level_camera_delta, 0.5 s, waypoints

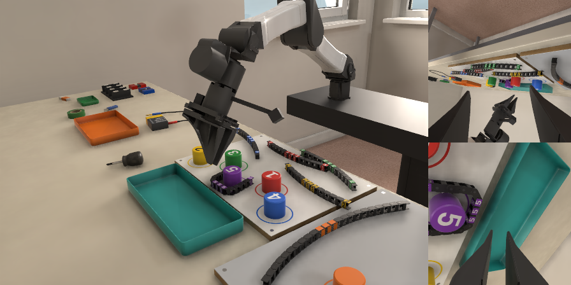R -19 315 666, -43 85 -29, -49 -49 -72, 18. L 442 285 653, -77 59 25, -11 25 -96, 75. Camera 392, -2 39 92, 100 6 0

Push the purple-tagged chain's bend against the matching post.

R501534506542421534500 L500500500
